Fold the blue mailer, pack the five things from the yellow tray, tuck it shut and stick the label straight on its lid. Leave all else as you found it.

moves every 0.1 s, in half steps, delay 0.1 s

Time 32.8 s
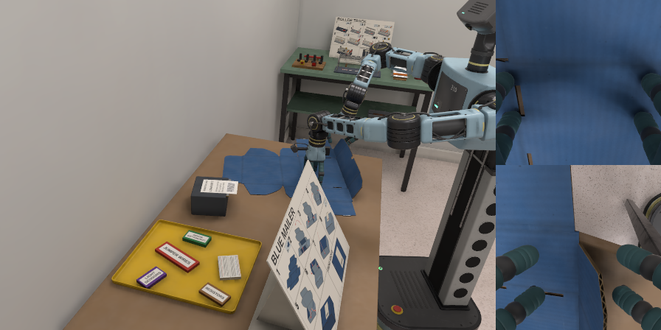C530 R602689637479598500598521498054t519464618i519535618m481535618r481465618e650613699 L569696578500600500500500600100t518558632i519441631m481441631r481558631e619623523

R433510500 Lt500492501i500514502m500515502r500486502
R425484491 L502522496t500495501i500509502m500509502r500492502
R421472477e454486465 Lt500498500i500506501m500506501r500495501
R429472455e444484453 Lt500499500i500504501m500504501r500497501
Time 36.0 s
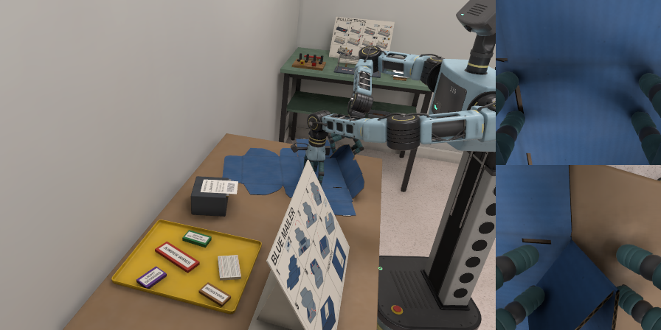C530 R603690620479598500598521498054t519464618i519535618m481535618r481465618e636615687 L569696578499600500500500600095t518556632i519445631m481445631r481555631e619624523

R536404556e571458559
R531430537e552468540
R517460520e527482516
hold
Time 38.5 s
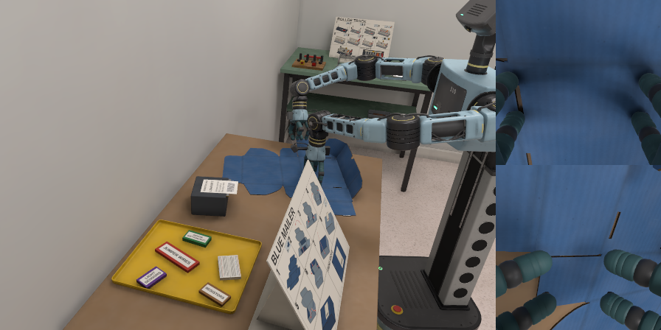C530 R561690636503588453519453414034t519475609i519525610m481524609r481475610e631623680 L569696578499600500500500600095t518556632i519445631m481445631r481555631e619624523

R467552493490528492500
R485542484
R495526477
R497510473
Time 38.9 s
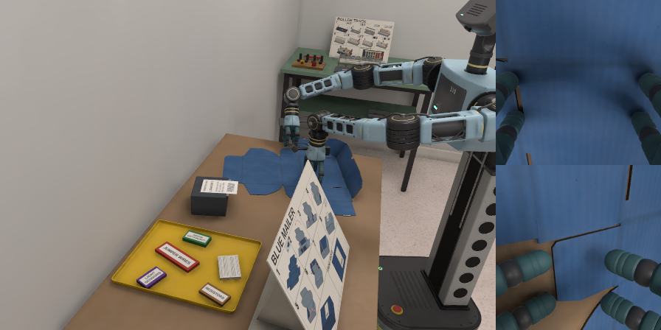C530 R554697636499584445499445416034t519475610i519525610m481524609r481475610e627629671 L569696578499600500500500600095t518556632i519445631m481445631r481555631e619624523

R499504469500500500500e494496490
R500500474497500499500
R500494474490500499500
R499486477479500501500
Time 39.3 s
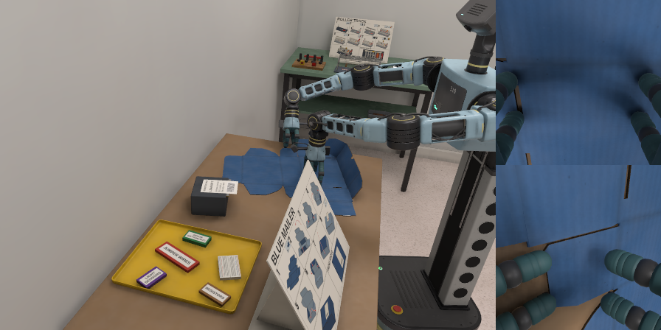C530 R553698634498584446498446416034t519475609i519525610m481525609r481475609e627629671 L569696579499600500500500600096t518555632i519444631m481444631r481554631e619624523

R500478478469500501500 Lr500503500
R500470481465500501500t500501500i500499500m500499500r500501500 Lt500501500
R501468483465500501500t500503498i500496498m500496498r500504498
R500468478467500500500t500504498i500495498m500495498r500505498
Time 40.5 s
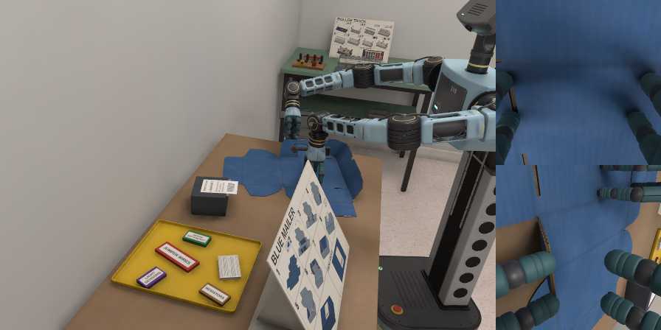C530 R553681624498565424499424435031t519478607i519525609m481524609r481478608e628628673 L569696578500600501499499600100t518557632i519441631m481441630r481552631e619624522

R498520430504500500500t500493505r500495503
R498534437517500501500t500490505r500499500
R497534440526500500500t500494502r500501499
R499534443533500500500
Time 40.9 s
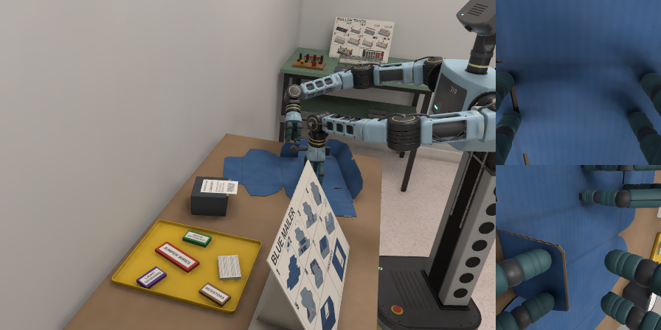C530 R553683613499568426498426432036t519473612i519525609m481525609r481473611e626628670 L569696578500600501499499600100t518557631i519441631m481442631r481553631e619624523

R500538448538500500500t500498500
R499544453539500501500t500499499
R498546461536500501500
R497544469526500500500t500500499
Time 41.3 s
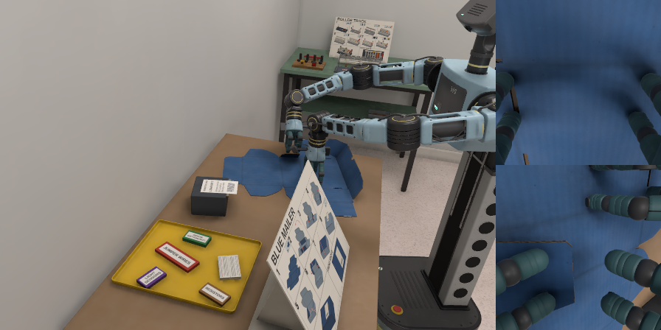C530 R553689605499581441498441419036t519473612i519525609m481525609r481474610e623626663 L569696578500600501499499600100t518557631i519441631m481442631r481553631e619624523

R498538478
R499526487t500499499
R501508497t500499499
R499472517t500499499e501476521
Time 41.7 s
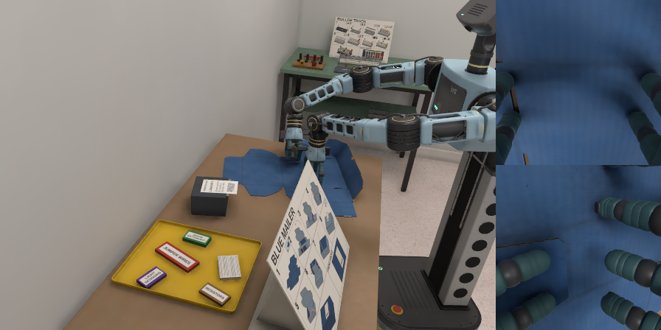C530 R553695601499587450498450413035t519474610i519525609m481525609r481475610e621627656 L569696578500600501499499600100t518557631i519441631m481441631r481553631e619624523

R500434538
R501410561t500499500
R502406577t500500501
R501418594t500500501
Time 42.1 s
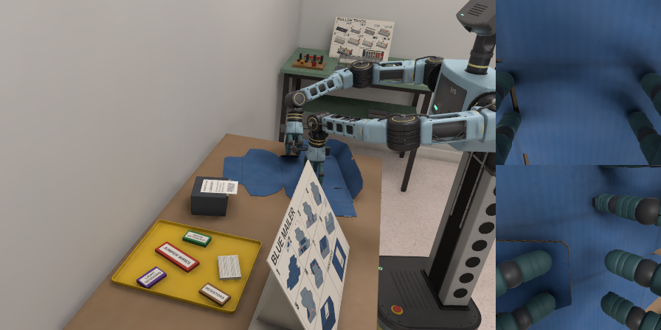C530 R553688605499587450498450413034t519475609i519525609m481525609r481475610e622622662 L569696578500600501499499600100t518557631i519441631m481441631r481553631e619624523

R501436602t500501500
R501460580t500500499
hold
hold
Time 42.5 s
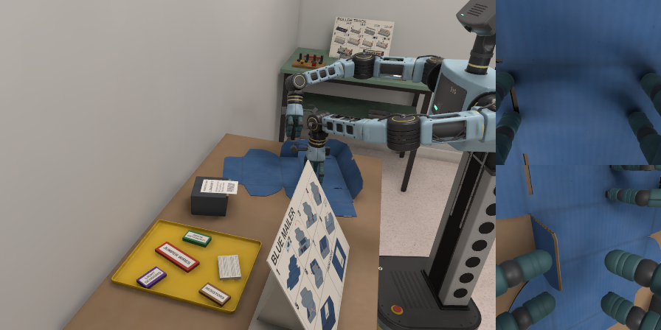C530 R553677618498587450498450413034t519475610i519525609m481525609r481475610e625617672 L569696578500600501499499600100t518557631i519441631m481441631r481553631e619624523

hold
hold
hold
hold
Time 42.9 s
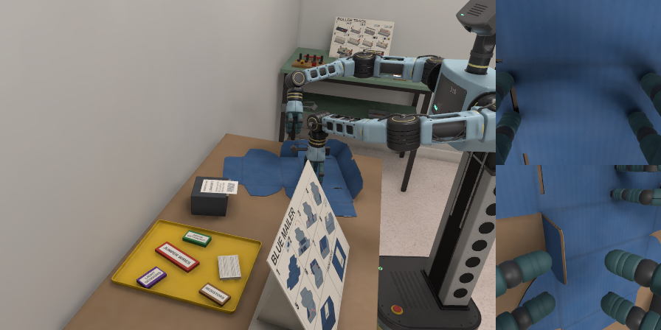C530 R553675622499587450498450413034t519475609i519525609m481525609r481475610e625617673 L569696578500600501499499600100t518557631i519441631m481441631r481553631e619624523

hold
hold
R500502500
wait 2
R530504533e525488543
R563508564
R590510592500498500500
R601510602
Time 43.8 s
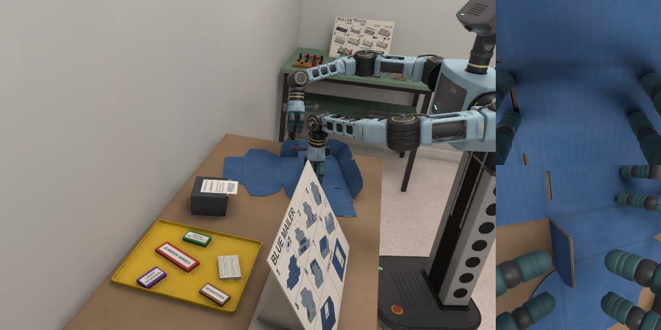C530 R555675624499587450498450413034t519475609i519525609m481525609r481475610e629615678 L569696578500600501499499600100t518557631i519441631m481441631r481553631e619624523

R604510602499496498500
R599516603
R581538600496496498500
R557566596493496497500
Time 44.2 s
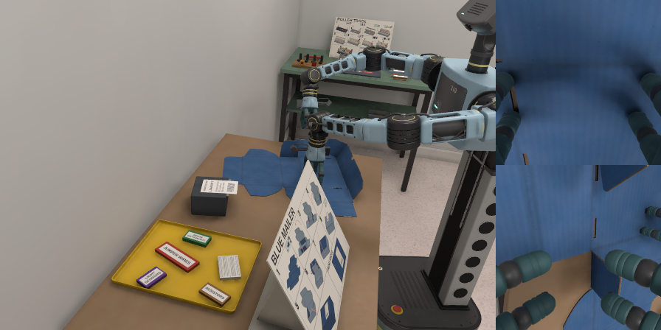C530 R573677642498587450499450413034t519475609i519525609m481525609r481475610e644615695 L569696578500600501499499600100t518557631i519441631m481441631r481553631e619624523

R532588584492498498500
R516598566492498498500e508530502
R507590541e493526493
R503574515497500499500
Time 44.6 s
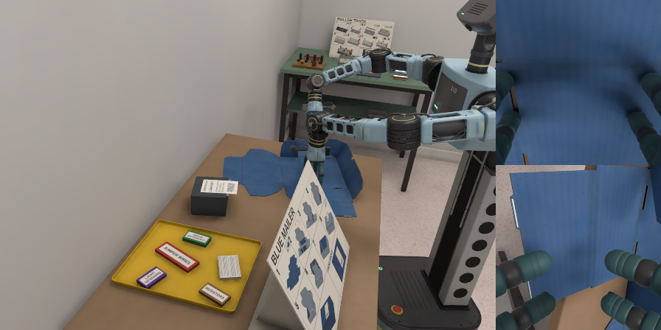C530 R580689655500584447500447416034t519475609i519525609m481525609r481475610e651619699 L569696578500600501499499600100t518557631i519441631m481441631r481552631e619624523

R500548496
R500526481
R498510475
R499502472
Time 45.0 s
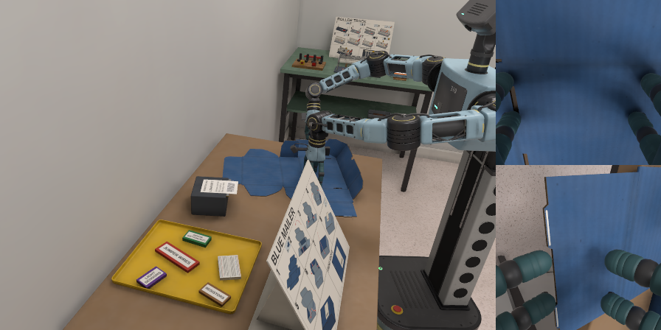C530 R580698657500584445500445416034t519475609i519525609m481525609r481475610e649622698 L569696578500600501499499600100t518557631i519441631m481441631r481552631e619624523

R498496475497500499500
R498488475491500501500
R499480477481500500500t500501500
R499472479471500499500r500501499
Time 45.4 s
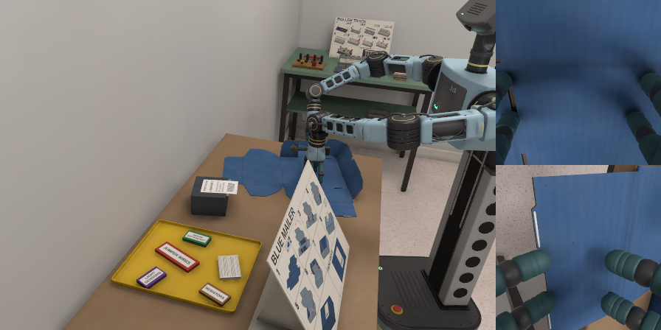C530 R581698655500583445500445417035t519474610i519525609m481525609r481474610e649622698 L569696578500600501499499600101t518557632i519440630m481440630r481551631e619624522

R499466484468500499500
R499464487469500501500r500502499
R499464484477500501500t500502499
R499462479
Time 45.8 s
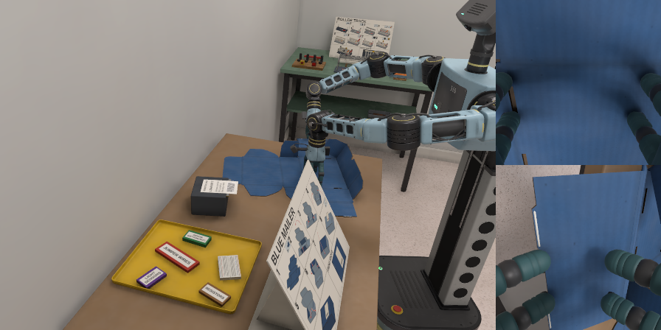C530 R580693653500574433500433426035t519474610i519525609m481525609r481474610e650623698 L569696578500600501499499600101t518557632i519440630m481441630r481552631e619624523

R498458471r500502499
R498454463
R499454453497498499500
R499456453
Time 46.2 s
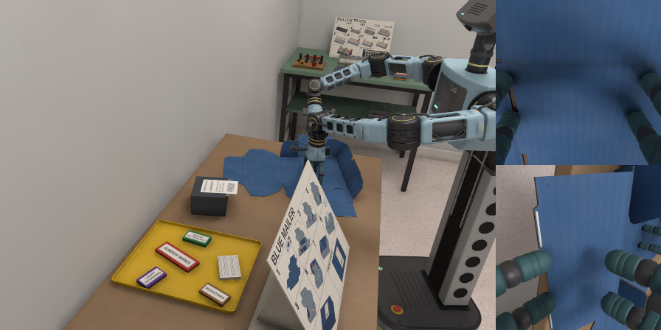C530 R580687649500570429500429430034t519475609i519525609m481525609r481475609e651622699 L569696578500600501499499600101t518557632i519440630m481441630r481552631e619624523

R500456481e506480506
R499458517502500499500
R499476550507500500500
R498498563512500500500
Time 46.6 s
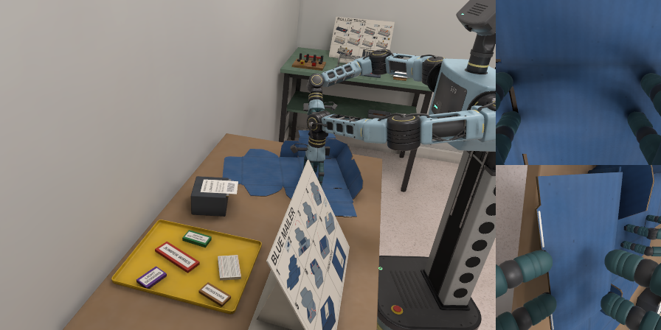C530 R580680646500570429500429430033t519476609i519525609m481525609r481476609e652620700 L569696578500600501499499600101t518557631i519441630m481441630r481552631e619624523

R499508550512500500500
R498508530t500499500r500500501
Rr500499500
R499502503
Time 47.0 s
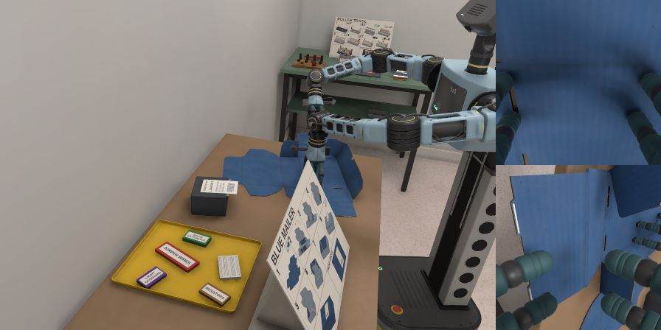C530 R580680655500574433500433426033t519476609i519525609m481525609r481476609e653619701 L569696578500600501499499600100t518557631i519441630m481441630r481552631e619624523

Rr500499500
hold
R499480487507500500500t500490509i500511510m500512510r500488510 L502510499i500502501m500502501r500505500
R496444467516500499500t500482519i500524522m500524522r500476522 L502490499t500502500i500501501m500500501r500507500
R493410445528500499500t500471520i500528520m500528520r500472520 L502468492t500489500i500513501m500514501r500490496
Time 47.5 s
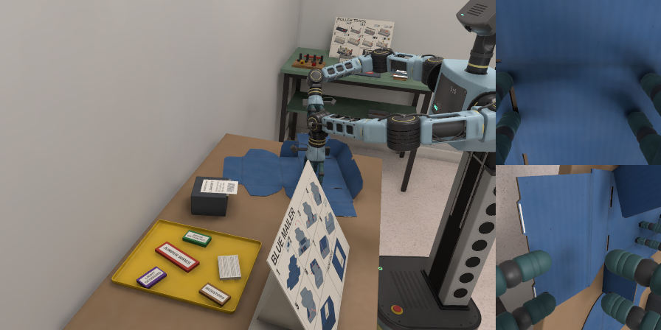C530 R580680655500575434500434425038t519473611i519527611m481526611r481473611e653618701 L569696578500600501499499600100t518557631i519441631m481441631r481552631e619624523

R495390429533500500500 L500446481i500513500m500513500r500489497
R494404413539500501500t500487504i500513503m500514504r500487504e459448474 L500432467i500511500r500488497
R490438392543500501500t500494501r500493501 L499430458t500491493i500511493m500510492r500481483
R482478376545500500500 L497434454t500489487i500512487m500513486
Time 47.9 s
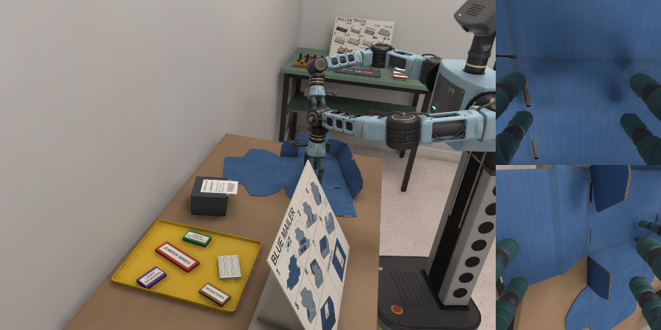C530 R579665646500585447499447415094t519445631i519554631m481554631r481446631e651612700 L568690576500600500499500600079t518547631i519452631m481453631r481544629e618621519

R476506366545500500500t500499500i500502500 L493436452t500483482i500517482m500517482r500488485e500464467
R475518364543500501500 L493442448t500486485i500514485m500513485r500493490
R476522363544500502500 L494446442t500490490i500510489m500510490r500498496
R479536371542500502500e410480368 L495454437t500497497i500504496m500503496r500498498
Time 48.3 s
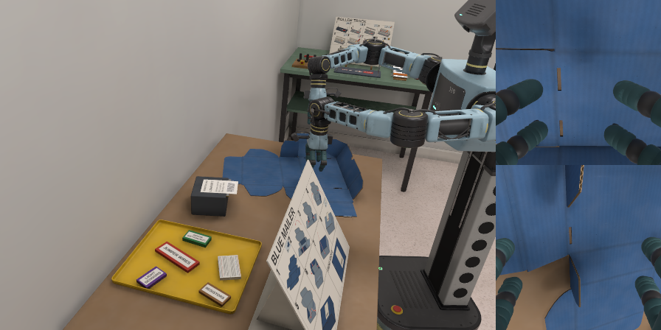C530 R575664626501595469499469405100t519442631i519558631m481558631r481442631e637606688 L567680569500600500499500600044t519530614i519469616m481470615r481527612e619615512

R480556387538500504500 L495464429t500498498i500502497m500502497r500499499
R482584416533500503500 L495470425t500498499i500503499m500503499r500496498
R484608446525500503500 L494476423t500493497i500510496m500511496r500489495
R489618472517500501500 L495480425t500498499i500503499m500503499r500497499
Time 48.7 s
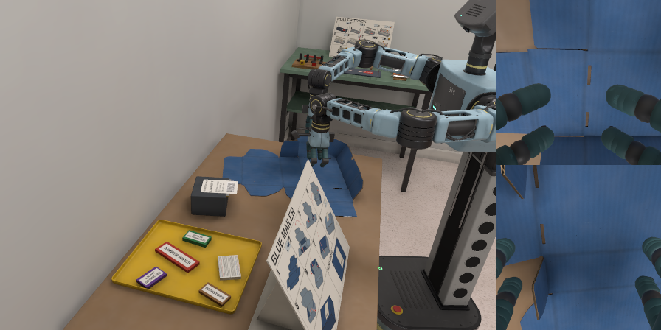C530 R571672608501600491499491400100t519442631i519558631m481558631r481442631e624605668 L566673558500600500499500600035t519525610i519474611m481474610r481525610e620613504

R491612487511498502500 L495482425t500502501i500499500m500498500r500503501e517488456
R494594494 L496486438t500504501
R499574498504500502500 L497490459i500497500r500504501
R503560501
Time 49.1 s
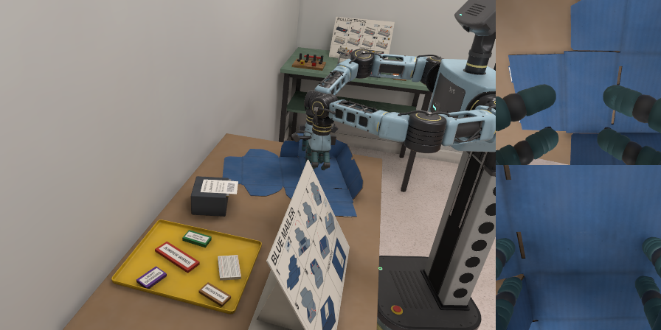C530 R569689604500600499500499400100t519442631i519558631m481558631r481442631e620612658 L565670546500600500499500600032t519525610i519477610m481476609r481523609e623611496

R502550503 L501498494
R502538503
hold
Rm500499500
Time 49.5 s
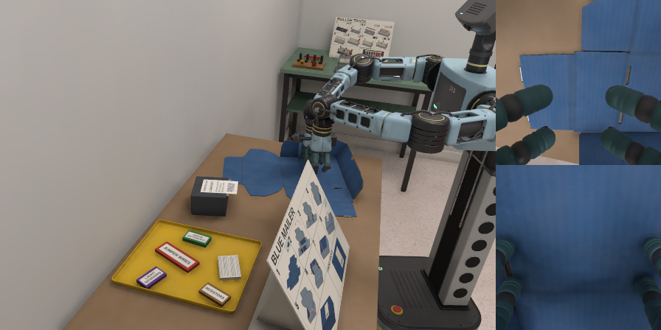C530 R569696604500600500500500400100t519442631i519558631m481559631r481442631e619616656 L565669544500600500499500600034t519525610i519475609m481475610r481525610e624610495

R502524503
Rr500501500
hold
Ri500500501
hold
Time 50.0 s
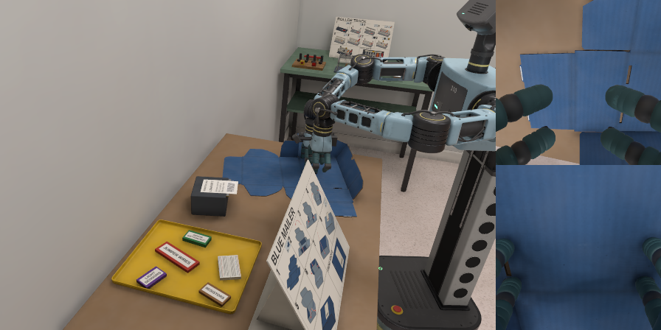C530 R569696604500600500499500400100t518442631i519558631m481559631r481441631e619616656 L565670544500600500499500600034t519525610i519475609m481475610r481525610e623611496

L497502502
Rt500500501m500498501 L495502503
Rr500502501
hold
hold
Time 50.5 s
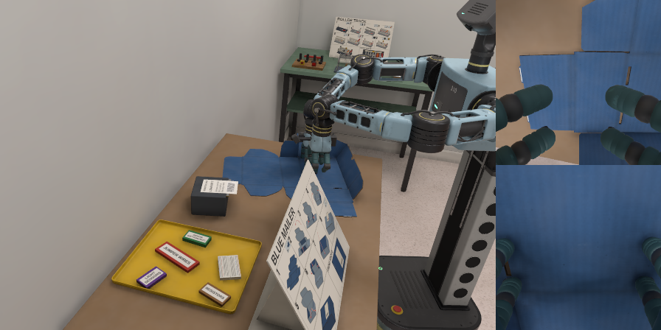C530 R569696604500600500500500400100t518442631i519558631m481558631r481442631e619616656 L564670544500600500499500600034t519525610i519475609m481475610r481525610e623611496

Ri500500501
hold
Rm500498501
Rt500501500 L496502500499502503500
L480508499498504511500
L459516495496508524500
Rr500502501 L432522491493514540500
L406522491489524557500
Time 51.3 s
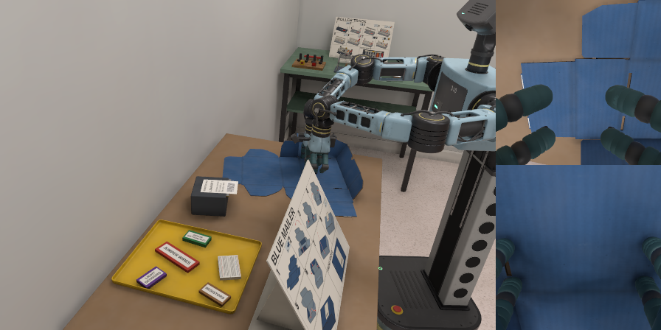C530 R569696604500600500500500400100t519442631i519558631m481558631r481442631e619616656 L562671544495600499501501600034t519525610i519475609m481475610r481525610e623611496

L385516495487536572500e502504492
L373506506483552585500e503502491
Ri500499500e501512497 L371490526481572596500e506504487
L383474554477590601500e507508486
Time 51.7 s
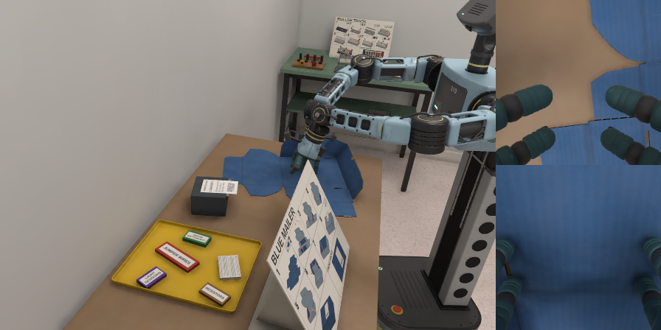C530 R569696604500600500500500400100t519442631i519558631m481558631r481442631e619617656 L545674542462592497516510598034t519525610i519475609m481475610r481525610e623612496

Re498506494 L409458587474610604500e506512487
L442446618472626604500e507516486
Rm500498501e498506494 L478434636467638600500e507516488
Rr500503501 L513434639462642596500e503520493
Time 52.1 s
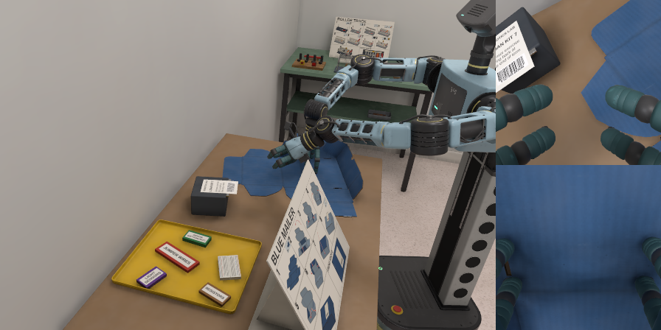C530 R569696604499600500500500400100t519442631i519558631m481558631r481441631e619616656 L527667554422560519550541576034t519525610i519475609m481475610r481525609e624613494

L540442622454642591500
L560466590446640582500e503530498
L569500548437632572500e503532501
L570536502428620558500e502530503
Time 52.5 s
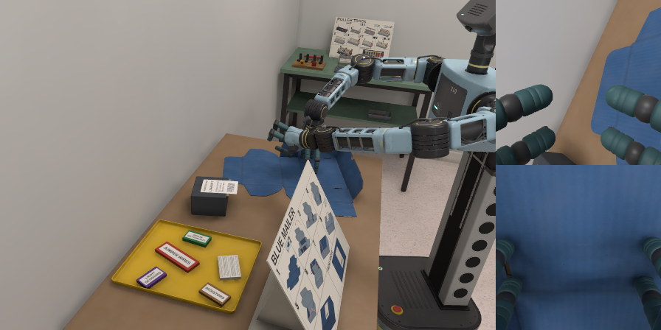C530 R569696604499600500500500400100t519442631i519558631m481558631r481442631e619616656 L530656575433531567555582517034t519525610i519475609m481475610r481525609e624616494

L568570458422606541500e500528507
Rm500497500r500503500 L564592421419592526500e498520508
L556600395419578511500e499516510
L550596382425564501500e498516511
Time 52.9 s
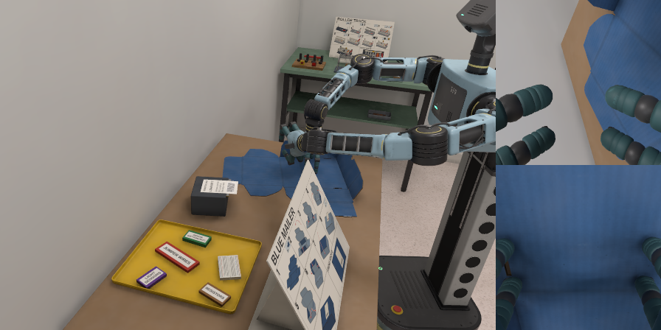C530 R569696604499600500500500400100t519442631i519558631m481558631r481442631e619616656 L542664573470548582522587457034t519525610i519475609m481475610r481525609e625620494

L543584382434550493500e498514511
L536566394443536489500e498508508
Ri500499501m500497501 L529550412457526489500e495506508
L519530440470516491500e498504508
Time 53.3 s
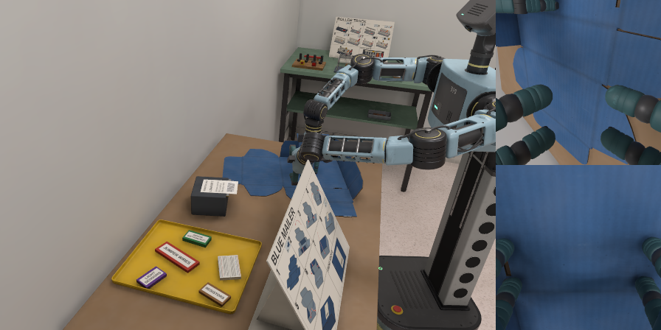C530 R569696604500600500500500400100t519442631i519558631m481558631r481442631e619616656 L550678554493576565503565424034t519525610i519475609m481475610r481525609e625622494

Rr500504501 L510516467e497502507
Rt500502501
hold
hold
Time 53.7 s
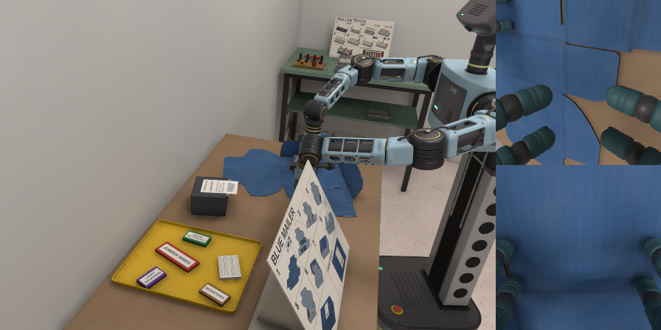C530 R569696604500600500500500400100t519442631i519558631m481558631r481442631e619616656 L552682547500583555500555417034t519525610i519475609m481475610r481525609e625623495

Rr500504501
Rm500497502r500504502
L502524503
Ri500499501 L503566508
L505594511498502501500
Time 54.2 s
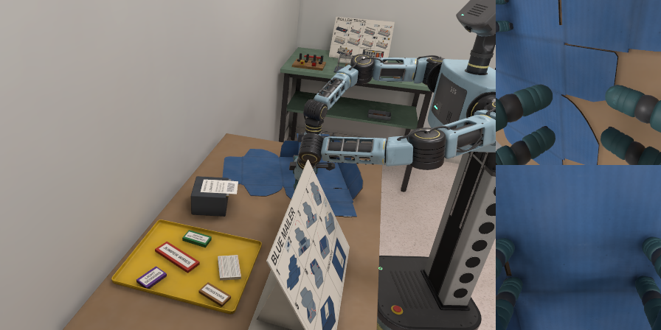C530 R569696604500600500500500400100t519442631i519558631m481558631r481442631e619616656 L553683546500584555500555416034t519525610i519475609m481475610r481525609e624623495

Ri500499501r500503501 L503594515
L501570516
Rm500496501 L500540522
L500520526
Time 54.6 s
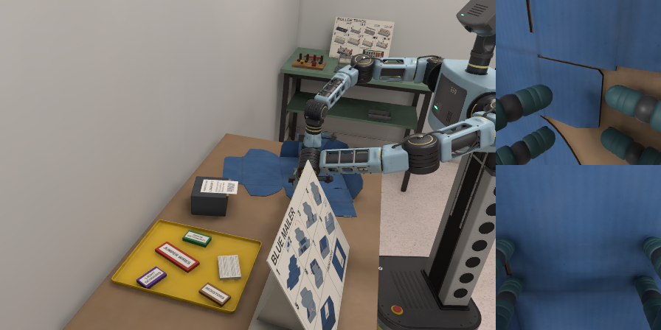C530 R569696604499600500500500400100t519442631i519558631m481558632r481442631e619616656 L553696548500584554499554416034t519525610i519475609m481475610r481525609e624629500

L499508529
L500502526502500499500
Rm500496500 L500496522506500498500
L500488519516500499500
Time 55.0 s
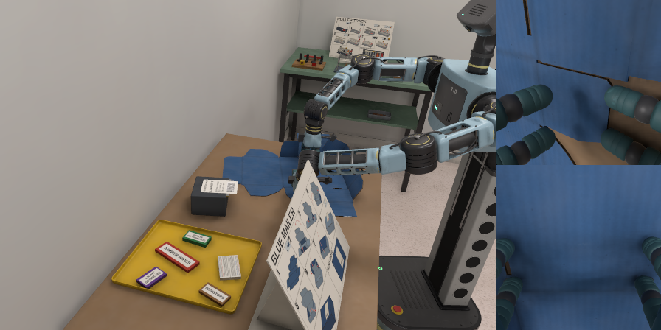C530 R569696604499600500500500400100t519442631i519558631m481558632r481442631e619616656 L553698551500584554499554416033t519525609i519475609m481475610r481525609e623630502

Rm500497500 L499480517526500500500
L501472516533500500500
Rt500503501r500505501 L500468519533500500500
Rt500504501i500501500m500499500 L501466521533500500500t500499499
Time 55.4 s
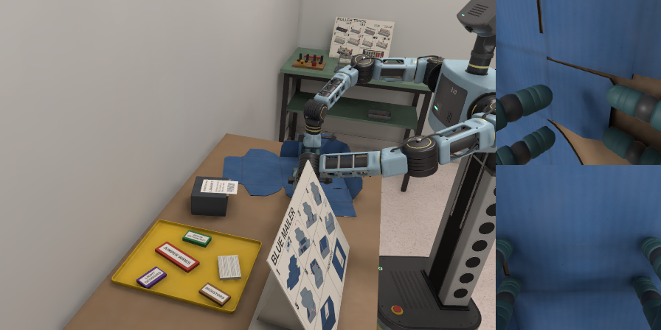C530 R569696604500600499499499400100t519441631i519557632m481556631r481441631e619616656 L553696551500578562500562422035t519526610i519475609m481475610r481526610e624631501

L502468525531500499500
Rm500500501r500506501 L502466532526500500500t500499500
Rt500505501 L502460544
Ri500501500 L501460554
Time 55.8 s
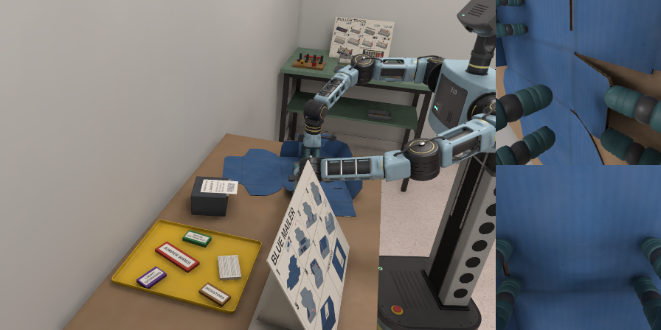C530 R569696604500600499499499400100t519441631i519557631m481557631r481441631e619616656 L553690552500569573500573431033t519524609i519475609m481475610r481525609e625632499

L501462564r500501502
Ri500501500m500501500 L502472570t500502503
Ri500501500 L503482574r500503503
Ri500501500 L502496573500500500500t500505504
